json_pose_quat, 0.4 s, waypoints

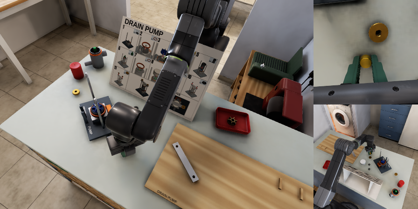R 769 -11 15, 0 0 -100, -80 60 0, 20. Base. Camera 962 153 646, -55 -22 -80, -48 88 9
{"arm": {"position": [0.769, -0.011, 0.015], "rotation": [0.000, -0.449, 0.894, -0.001], "gripper": 0.020}, "base": [0.000, 0.000, 0.000]}

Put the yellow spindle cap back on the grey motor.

{"arm": {"position": [0.760, -0.035, 0.166], "rotation": [0.001, -0.449, 0.894, -0.001], "gripper": 0.010}}
